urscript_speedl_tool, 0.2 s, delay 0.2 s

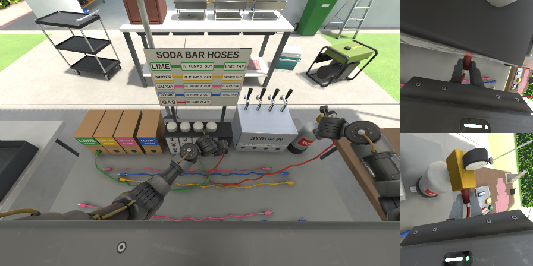R 608 544 405, 68 61 41, 67 -75 2, 16. L 127 705 404, 49 77 40, 85 -53 -1, 16. Base. Head 0 54. Camera 823, 0 81 58, 100 0 0

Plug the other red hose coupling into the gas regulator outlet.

speedl(in_tool([0.000, 0.000, 0.000, 0.00, 0.00, 0.00]), a=5) # right
rq_move(189) # right
speedl(in_tool([0.000, 0.000, 0.000, 0.00, 0.00, 0.00]), a=5) # left
rq_move(183) # left
set_base([-0.002, 0.000, 0.00])
set_head([0.00, 0.00])
